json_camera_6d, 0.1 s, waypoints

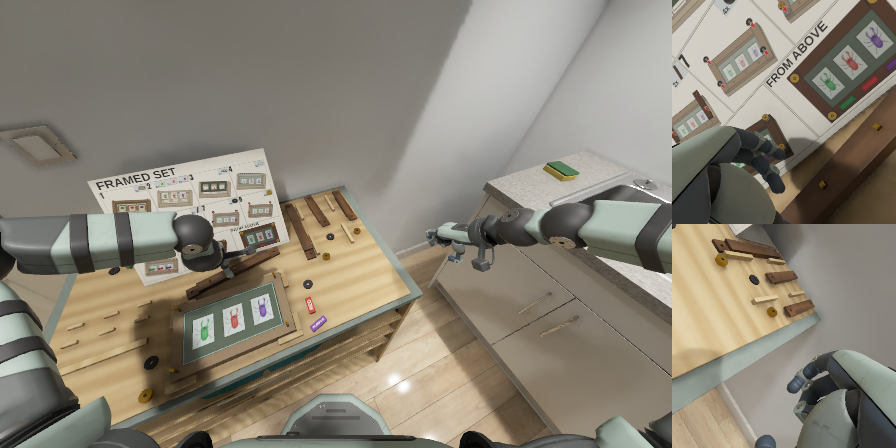R 272 75 584, 1 69 73, -57 -59 57, 28, tips 13 11 90, 13 67 91, 5 36 63, -8 34 56. L -309 117 632, 0 68 73, 57 60 -56, 54, tips 14 0 102, 15 -83 104, 4 -49 94, -9 -34 55. Base. Head 0 47. Camera 1449, 0 -68 -73
{"right": {"position": [0.272, 0.075, 0.584], "rotation": [-0.819, 0.420, -0.391, -0.574, -0.592, 0.566], "gripper": 0.028, "thumb": [0.013, 0.011, 0.090], "index": [0.013, 0.067, 0.091], "middle": [0.005, 0.036, 0.063], "ring": [-0.008, 0.034, 0.056]}, "left": {"position": [-0.309, 0.117, 0.632], "rotation": [0.825, -0.413, 0.387, 0.566, 0.602, -0.564], "gripper": 0.054, "thumb": [0.014, 0.000, 0.102], "index": [0.015, -0.083, 0.104], "middle": [0.004, -0.049, 0.094], "ring": [-0.009, -0.034, 0.055]}, "base": [0.000, 0.000, 0.000], "head": [0.000, 0.819]}

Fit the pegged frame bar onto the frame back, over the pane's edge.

{"right": {"position": [0.272, 0.075, 0.584], "rotation": [-0.819, 0.420, -0.391, -0.574, -0.592, 0.566], "gripper": 0.028, "thumb": [0.012, 0.011, 0.090], "index": [0.013, 0.068, 0.091], "middle": [0.005, 0.036, 0.063], "ring": [-0.008, 0.034, 0.056]}, "left": {"position": [-0.309, 0.117, 0.632], "rotation": [0.825, -0.412, 0.387, 0.566, 0.602, -0.564], "gripper": 0.081, "thumb": [0.013, 0.010, 0.103], "index": [0.020, -0.088, 0.104], "middle": [0.006, -0.089, 0.105], "ring": [-0.009, -0.034, 0.054]}, "base": [-0.001, 0.000, 0.000], "head": [-0.002, 0.816]}
